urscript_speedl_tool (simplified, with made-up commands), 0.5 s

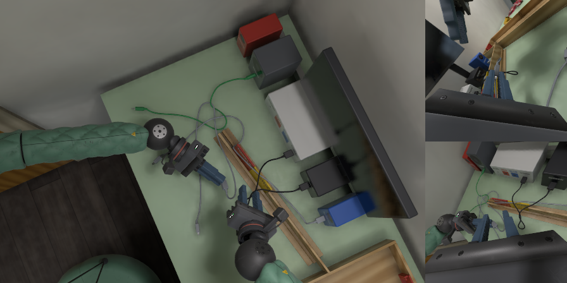R 112 1119 44, 2 71 71, 86 35 -37, 29. L 39 1220 87, 80 17 -58, -42 84 -34, 9. Base. Camera 2133, 2 99 16, 100 -2 0

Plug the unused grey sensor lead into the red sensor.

right: speedl(in_tool([-0.092, -0.016, 0.085, 0.37, 0.05, -0.22]), a=5)
right: rq_move(187)
left: speedl(in_tool([-0.033, -0.027, -0.009, -0.35, 0.33, 0.42]), a=5)
left: rq_move(255)
set_base([0.000, 0.000, 0.000])
